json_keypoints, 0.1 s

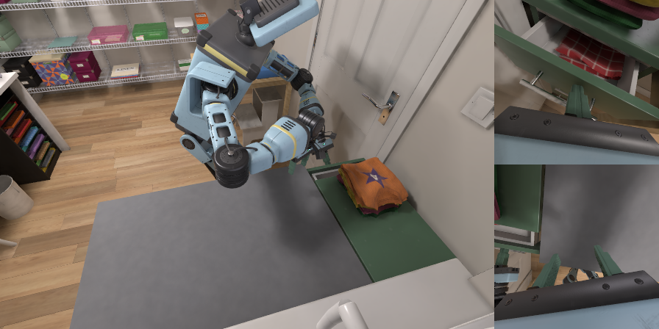R 411 -310 894, -3 -3 -100, -56 -83 4, 65. L 567 -77 713, 52 -51 -68, -69 -72 1, 0. Base. Camera 378 -950 1553, -18 66 -73, 97 26 0
{"right": {"points": [414.6, -306.3, 1014.1, 434.7, -275.2, 892.3, 387.3, -345.2, 896.0]}, "left": {"points": [505.0, -15.1, 794.6, 560.4, -83.7, 712.6, 574.2, -69.4, 712.4]}, "base": [0.0, 0.0, 0.000]}

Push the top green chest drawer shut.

{"right": {"points": [414.6, -306.7, 1013.8, 434.7, -275.4, 892.1, 387.3, -345.4, 895.7]}, "left": {"points": [512.9, -31.1, 794.3, 568.0, -100.4, 712.6, 582.1, -85.9, 712.3]}}
